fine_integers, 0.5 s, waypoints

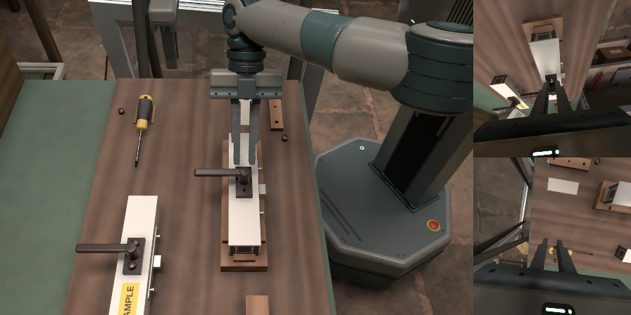R 660 -253 163, 0 0 -100, 48 88 0, 24. L 645 47 139, 26 49 -83, -88 48 0, 17. Base. Camera 905 453 790, -30 -51 -80, -87 49 2
65966,-25306,16270,-7745,-30441,-17,2384,64479,4728,13905,-13324,22400,4067,1732,0,0,0

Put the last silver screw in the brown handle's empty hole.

55434,-21934,14523,-1478,-31389,-52,2414,58841,11269,18071,-14663,24692,2232,1732,2,-1,2
